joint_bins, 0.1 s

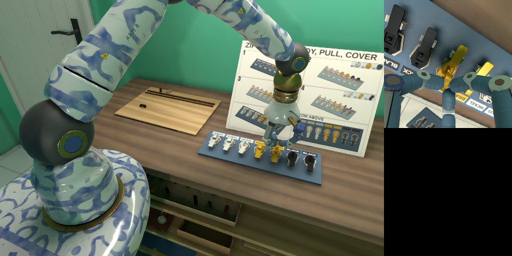R joints 20 45 -32 92 27 50 -152, 444 -346 47, 0 -3 -100, -1 100 -3, 8, tips 0 -14 133, 9 6 132, -9 6 132. Torso joints 516. Base. Camera -166 -344 496, 76 33 -57, 39 -92 -2

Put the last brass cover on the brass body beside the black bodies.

126 128 127 130 127 125 129 0 128 128 128 128 128 128 128 128 128 128 128 128 128
